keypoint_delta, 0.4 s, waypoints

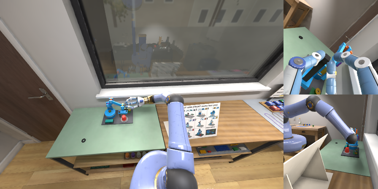R -126 602 554, -98 2 -22, -22 -21 95, 13, tips 0 -22 150, 13 8 147, -5 4 144. Base. Camera 1623, 0 66 75, 100 0 0

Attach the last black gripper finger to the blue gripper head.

R495502502500503508504508484t500504499i501500500m503495497 B500500500
